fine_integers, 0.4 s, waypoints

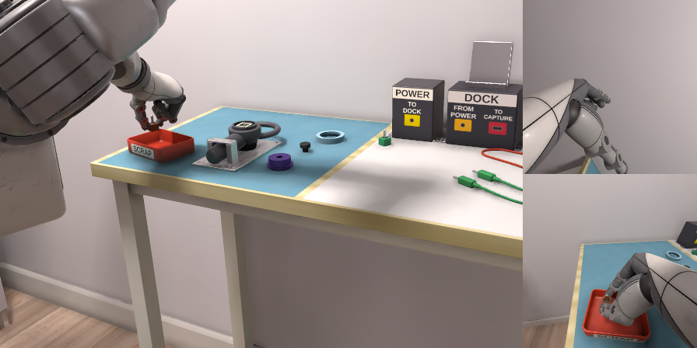R 425 214 860, 5 53 -85, 100 -10 0, 5, tips 16 34 134, 17 63 135, 7 48 69, -11 46 61. L 386 531 1107, 84 -54 4, -54 -83 17, 104, tips 9 10 133, 25 -112 135, 6 -113 135, -11 -113 131. Base. Camera -121 -846 1185, 56 75 -36, 78 -62 -7
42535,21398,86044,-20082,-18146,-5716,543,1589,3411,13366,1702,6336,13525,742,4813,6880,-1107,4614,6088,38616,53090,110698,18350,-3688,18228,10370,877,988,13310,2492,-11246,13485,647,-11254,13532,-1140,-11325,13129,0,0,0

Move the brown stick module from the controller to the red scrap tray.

42449,21606,84094,-20064,-18168,-5719,0,1604,4018,13198,1795,5718,13335,737,4819,6853,-1109,4610,6096,38631,53077,110699,18342,-3678,18227,10370,878,987,13310,2493,-11248,13484,647,-11252,13532,-1140,-11324,13129,2,-11,2
